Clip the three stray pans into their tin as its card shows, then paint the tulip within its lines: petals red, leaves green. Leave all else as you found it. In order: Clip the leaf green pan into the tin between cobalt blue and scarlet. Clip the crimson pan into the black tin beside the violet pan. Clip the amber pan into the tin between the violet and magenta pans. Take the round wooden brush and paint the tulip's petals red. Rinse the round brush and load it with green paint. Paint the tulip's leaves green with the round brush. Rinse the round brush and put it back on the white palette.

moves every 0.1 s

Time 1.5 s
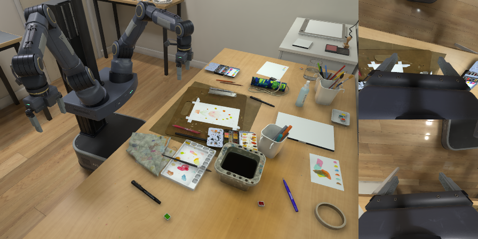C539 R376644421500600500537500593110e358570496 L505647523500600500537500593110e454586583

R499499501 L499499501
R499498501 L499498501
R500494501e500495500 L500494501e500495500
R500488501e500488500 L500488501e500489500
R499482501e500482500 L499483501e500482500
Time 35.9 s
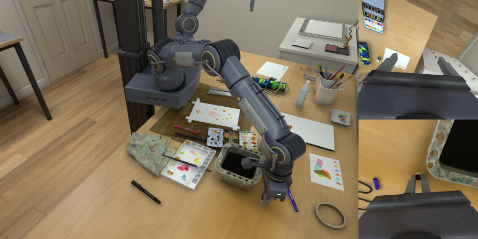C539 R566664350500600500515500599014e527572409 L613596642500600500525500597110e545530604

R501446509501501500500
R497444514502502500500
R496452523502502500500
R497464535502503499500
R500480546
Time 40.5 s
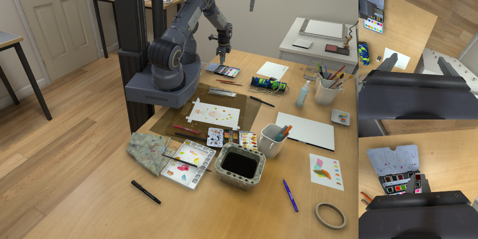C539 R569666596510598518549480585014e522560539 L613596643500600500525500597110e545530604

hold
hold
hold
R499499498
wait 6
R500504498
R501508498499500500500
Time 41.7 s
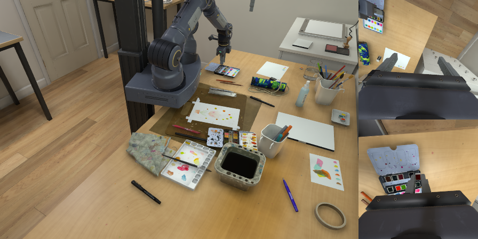C539 R569666595510598518549480585014e522560539 L613596643500600500525500597110e545530604

R501510498
R500507499
R498503498
R498501498497500501500
R499501499491500505500
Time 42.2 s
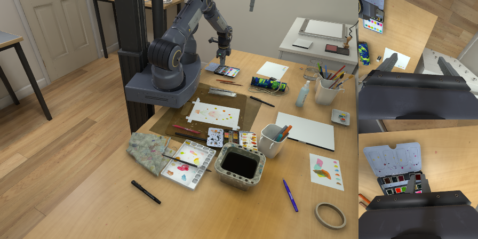C539 R569670595509598515549482585014e523563540 L613596643500600500525500597110e545530604

R499502500486500508500
R498501500489500506500
R497500500494500503500
R498500499
R499501499
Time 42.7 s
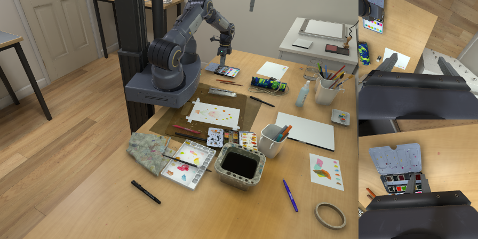C539 R569671595500600500550500587014e524572543 L613596643500600500525500597110e545530604

R499502499
hold
hold
R499501499499500500510
R499499499499500500507
R499496499
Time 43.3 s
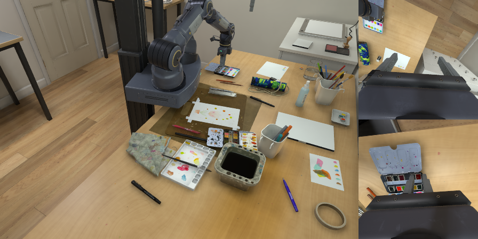C539 R569670595500600499550501587024e524573544 L613597643500600500525500597110e545530604

R499494499
R499494499
hold
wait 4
R498499499500500500479
R497499499
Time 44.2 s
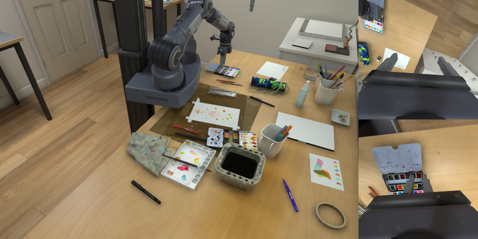C539 R569669595500600499550501587021e524572543 L613596643500600500525500597110e545530604

R497500499
R498502499
R499505499
R499506499
R499506499
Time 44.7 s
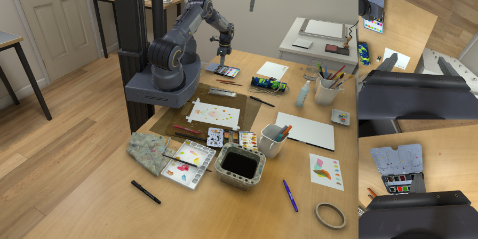C539 R568671595500600499550501587000e524572544 L613596643500600500525500597110e545530604

R499505500
hold
hold
hold
hold
R499494498501496500536
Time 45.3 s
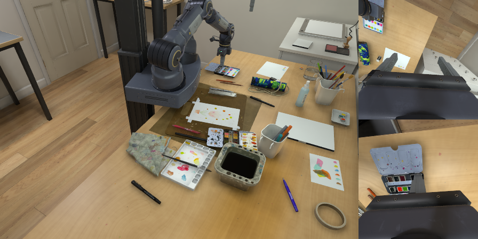C539 R568671595500600499549501587000e524573544 L613596643500600500525500597110e545530604

R499484496501492500500
R499472487500486500500
R498469474500482500500e496465484
R499476460500480500500
R499487450500481500500
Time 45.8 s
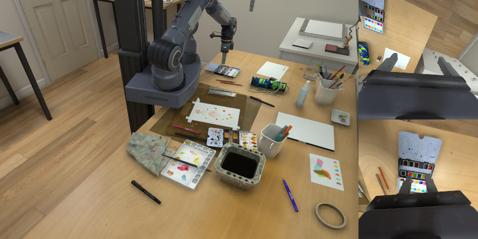C539 R568659582500600500522500597036e523558536 L613596643500600500525500597110e545530604

R499494443500481500500
R499496438500479500500
R498496436499478500500
R498496436499479500500
R498496435499479500500
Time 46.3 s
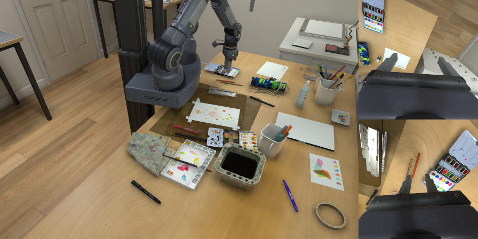C539 R568657550500600500485500599036e527542517 L613596643500600500525500597110e545530604

R498496436500479500500
R499496437500479500500
R499497436499479500500
R499497436499479501500
R498496435499478501500
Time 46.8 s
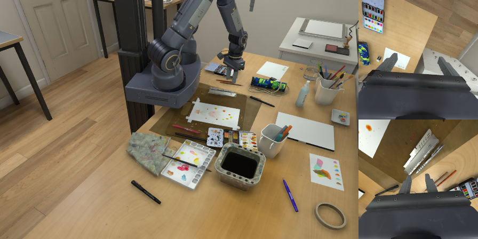C539 R568656516500600500448500586036e531533493 L613596643500600500525500597110e545530604

R499496435500478500500
R499496437500479500500
R499496437499479500500
R499496436499479500500
R498497436500479500500
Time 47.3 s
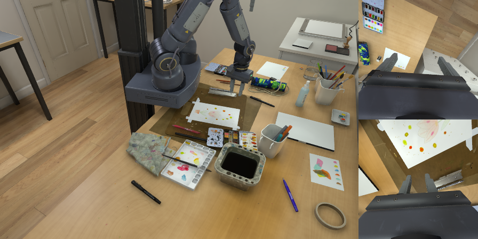C539 R567654483500600500420500560036e529530466 L613596643500600500525500597110e545530604

R498497435500478500500
R499496436500478500500
R499496438499480500500
R499497442499483500500
R499498451500488500500
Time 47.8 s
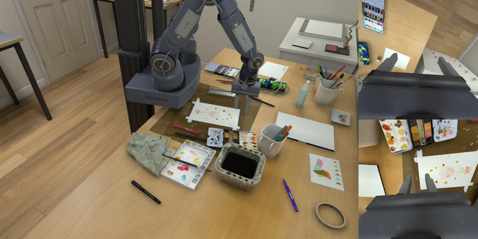C539 R567652451500600500404500529036e521531444 L613596643500600500525500597110e545530604

R499499465500494499500
R499499477
R499499489
hold
hold
hold
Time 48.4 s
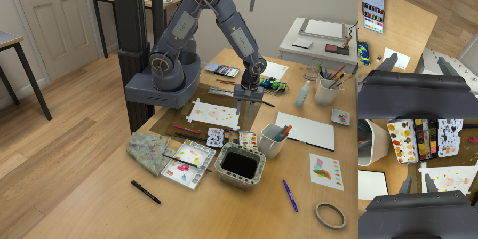C539 R566652442500600500403500526036e518532439 L613596643500600500525500597110e545530604

hold
hold
R499500500
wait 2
R499500500
hold
B500501500
B501507495
B503518487
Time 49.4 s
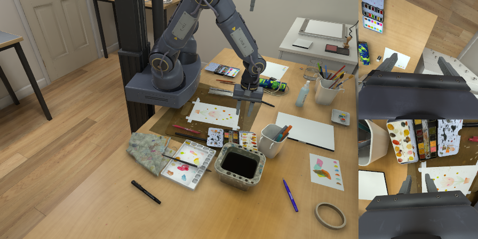C539 R566652443500600500404500527036e518532440 L614596642500600500526500597110e545530604

R500499501 B506532478
B509545470
B512555463
B513559460
B513562457
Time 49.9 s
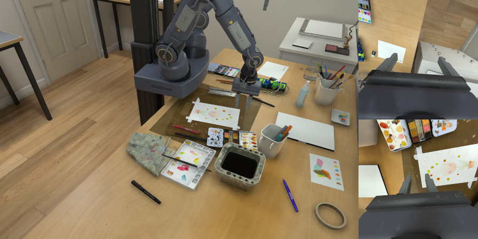C539 R568652457500600500408500538036e519532457 L640597649500600500537500593110e565530618

B513562458
B513559459
B511551465
B508542471
B506530480
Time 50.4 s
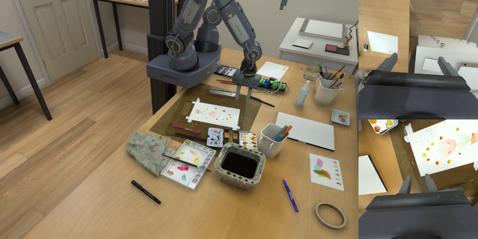C539 R571652471500600499413500550036e523532479 L668597652500600500549500587110e590530631

B503516489
hold
hold
hold
hold
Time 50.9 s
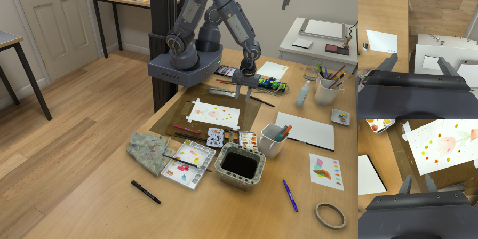C539 R571652472500600500414500551036e524532481 L670596652500600500550500586110e594530633

hold
hold
hold
L501506494500502500460
L505515487500504500460
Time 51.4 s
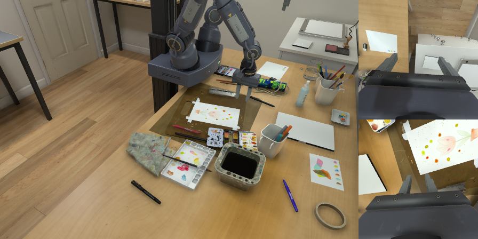C539 R571652472500600500414500551036e524532481 L671598650500600500552500586110e594531633

L509526478500506500460
L512534471500508500500
L514540466500510500460
L516543463500511499460
L517546461500511499460
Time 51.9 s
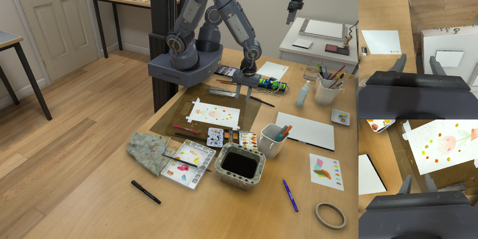C539 R572652472500600500414500551036e524532481 L678618634500600500565500576056e602535629

L517546461500511500473
L516544462500511500500
L516544463500511499500
L516546461500512499500
L517545462500511500500
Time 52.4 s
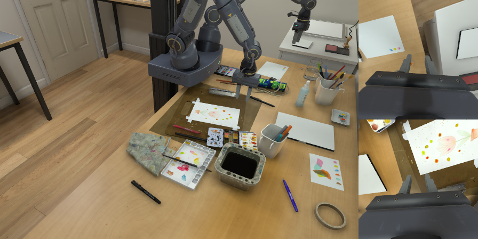C539 R572652472500600499414501551036e524532482 L687643613500600501579500561036e616547620

L517545462500511500500
L516542464499511499500
L513536467499510499500
L511527473500507499500
L509518478
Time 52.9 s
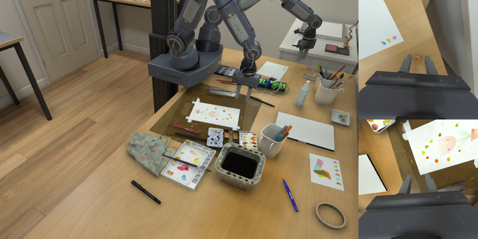C539 R572652472500600500414500551036e524532482 L695662596500600500588500547036e627564611

L508512482500501500500
L507508485
L505506487
L502502493
L500500497
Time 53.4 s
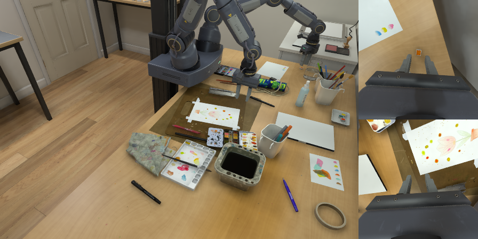C539 R572652472500600500414500551036e524532482 L698666590500600500588500547036e630572606

hold
hold
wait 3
L498507503500501499500
L497514504500503499500
L497517504
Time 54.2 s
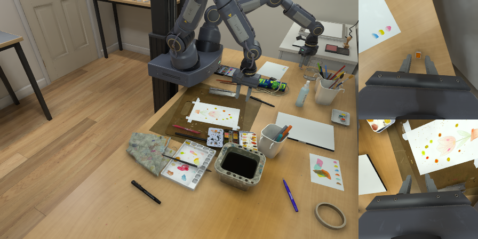C539 R572652472500600500414500551036e524532482 L698670591501600500590499544036e630573606

L498514502
L499508501
hold
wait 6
L499499500500500500493
hold
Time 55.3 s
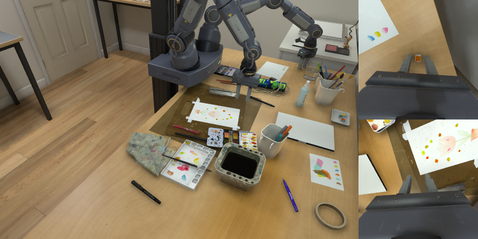C539 R572652472500600500414500551036e524532482 L698673591500600500590500544036e631575606

hold
hold
L499499500500500500493
hold
L499499500500500500493
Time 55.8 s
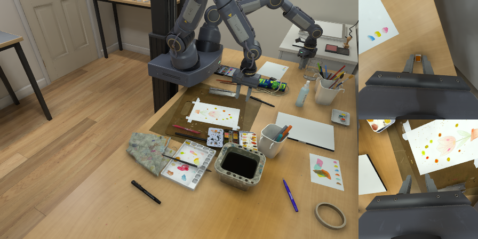C539 R572652472500600500414500551036e524532482 L698673591500600500590500544016e631575606

hold
L499499500500500500494
hold
L499499501500500500494
L499499501500500500504
L498494500499499500500
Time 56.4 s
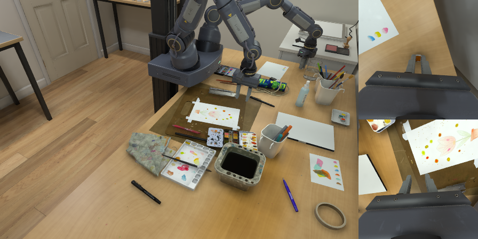C539 R572652472500600500414500551036e524532482 L697673591500600500590500544014e631575606

L498485500499497500500
L492475499499495501500
L481468498498493502500
L467470498498491503500
L456480498498490503500
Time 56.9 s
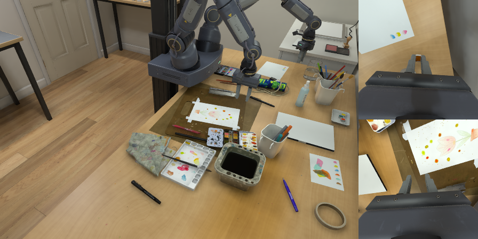C539 R571652472500600500414500551036e524532482 L688660590498600497584504555014e626562609

L447490497498490503500
L441493496497490503500
L436493496497490503500
L435494496498490503500
L434495496498490503500
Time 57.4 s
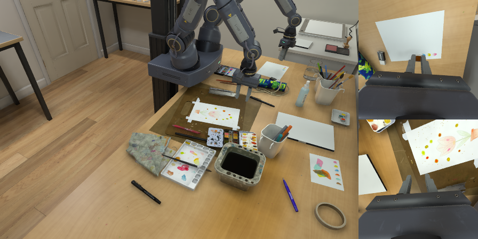C539 R571652472500600500414500551036e524532482 L656657589495600492572510569014e612542613

L436495496497490503500
L437494496497490503500
L436494496498489504500
L437494496498490504500
L437495496497490503500
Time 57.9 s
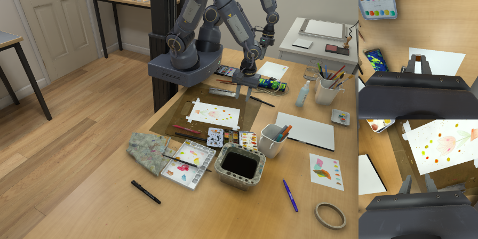C539 R571652472500600500414500551036e524532481 L624654586492599486557516581014e597530617

L441495497498491502500
L446496497498493502500
L457497498499496502500
L472499499
L484499499
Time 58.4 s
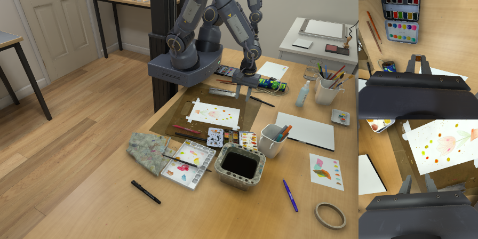C539 R571652472500600500414500551036e524532481 L602653585491598483549520585014e587524620

L493499500
hold
hold
hold
L499500500 B496498500
B486494500
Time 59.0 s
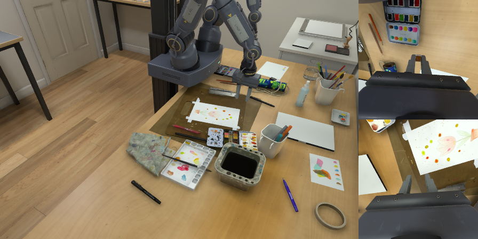C539 R571652472500600500414500551036e523532482 L601653585490598483549520585014e586524620

B472487500
B459482499
B451478499
B450478499
B454479499
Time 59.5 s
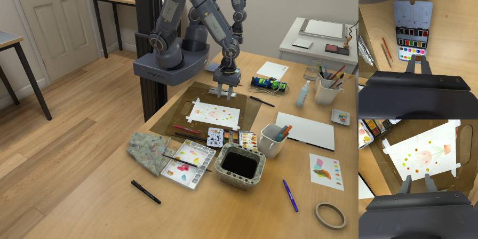C539 R548652474501600499414501551036e500532484 L577653588491598483549520585014e564524622

B461482499
B474488500
B488495500
hold
hold
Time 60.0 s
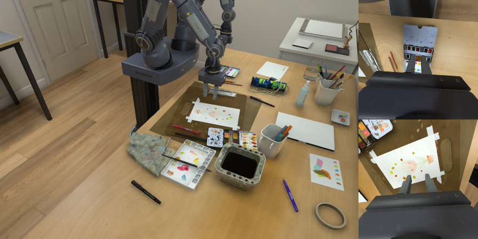C539 R535652475500600500414501551036e488532485 L565653589490598483549519585014e551524623

hold
hold
hold
hold
hold
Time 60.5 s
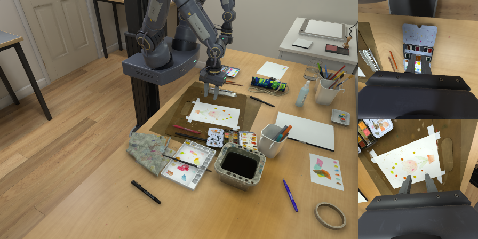C539 R535652475500600500414500551036e488532485 L565653589490598483549520585014e551524623

L499508500
L499516500
L499523500
L500524500
L499521500
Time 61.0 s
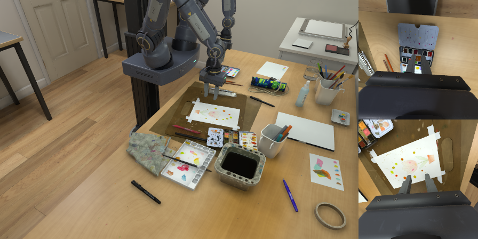C539 R535652475500600500414500551036e488532485 L565663588490598483549520585014e561529618

L499515500
L499507500
L499502500
hold
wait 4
L500504500
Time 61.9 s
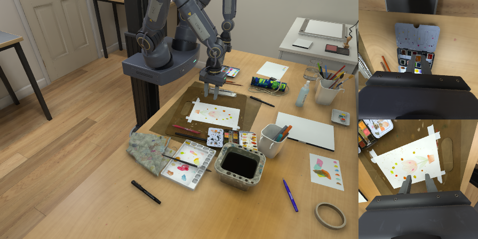C539 R535652476500600500414500551036e488532485 L565666588490598483549520585014e566532616

L500508500500499501500
L500509500
L500507500
L500504501500500499500
L500501502502500498500
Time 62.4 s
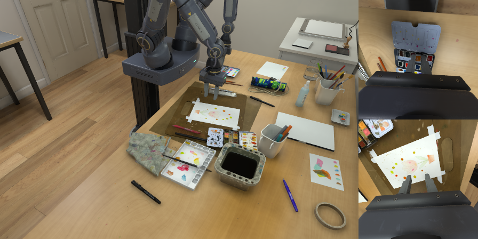C539 R535652476500600500414500551036e488532485 L565670588490598483548519585014e570536615

L499501502508500495500
L498502500513500493500
L498501499512500493500
L499500501508500495500
L499501502
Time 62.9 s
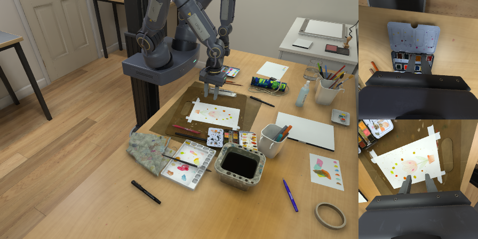C539 R535652475500600500414500551036e488532485 L565670589500600500549500587014e561534592

L499503501
hold
hold
L500500500500500500510
L500499500500500500507
L500496500
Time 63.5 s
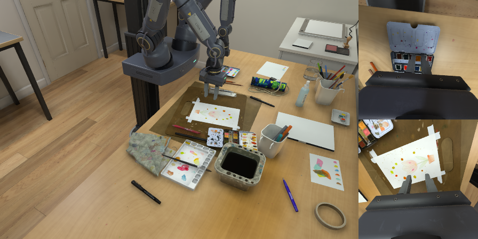C539 R535652475500600500414500551036e488532485 L565671589500600500549500587014e561534591

L499493501
L499494501
L499497500
hold
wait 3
L500499501500500500479
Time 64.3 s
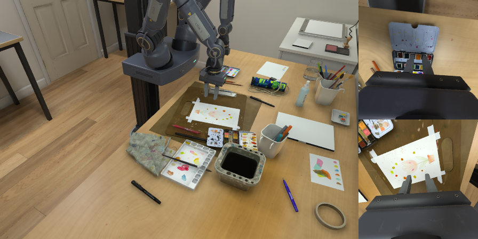C539 R535652475500600500414500551036e488532485 L565669588500600500549500587021e559532592

L501500501
hold
L500502500
L500505500
L500507500
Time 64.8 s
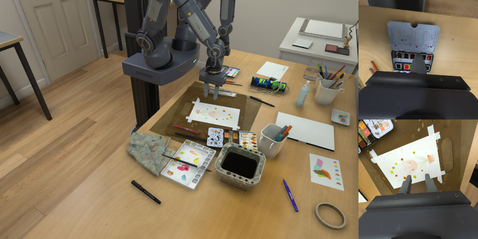C539 R535652475500600500414500551036e488532485 L565670588500600500549500587000e560533591

L499506501
L499504501
L499504501
hold
hold
R500507501500500500540 L499495501500500500540
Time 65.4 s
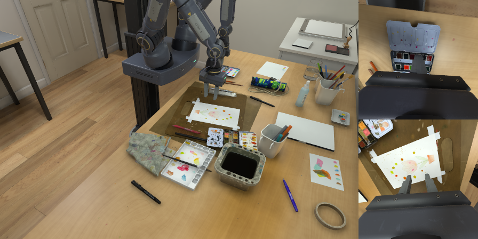C539 R535653475500600500414501551036e488532485 L565671588500600500549500587000e561534591

R500514501500500500540 L501484503500500500540
R499511500500500500540 L508469508500500500540
R499503500500500500540 L516461515500500500540
R499499501500500500540 L526463523500500500540
R500499501500500500540 L535470531500500500531
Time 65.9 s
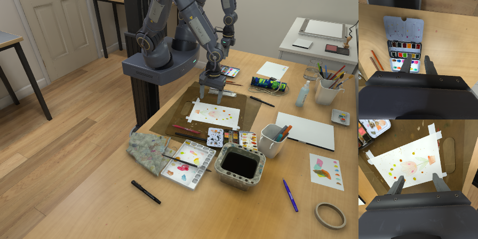C539 R535656475500600500414500551076e490534484 L574655596500600500549500587041e550524606

R500499501500500500534 L541474535
L543476537
L541479536
R499501500 L535485531
R499505500 L525491521
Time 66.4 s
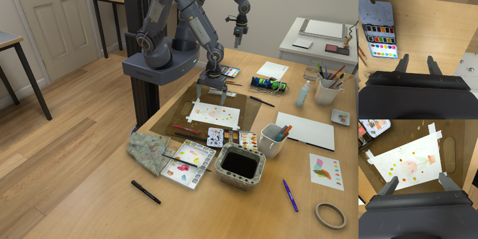C539 R535657475500600500414500551110e491534484 L594645613500600500549501587050e549522621

R499510500 L516496514
R500507500 L507499507
hold
L500500500
hold
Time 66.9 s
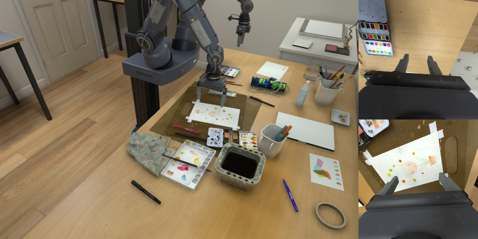C539 R536659475500600500414500551110e492535483 L598644615500600500549500587050e550523622

R499500500
hold
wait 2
R496499492497495499460
R492499482494489498460
R487500469491482497460
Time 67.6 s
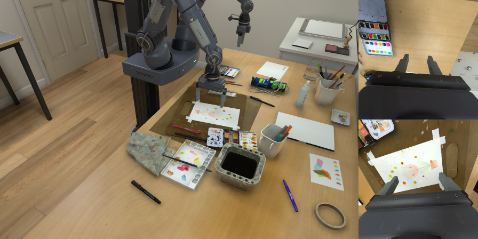C539 R534659472501600496411503545110e491535483 L598644615500600500549500587050e551523622

R483500459487477496500
R481499451484473495460
R480498448483471494460
R480498447483471494460
R480498449483471495472
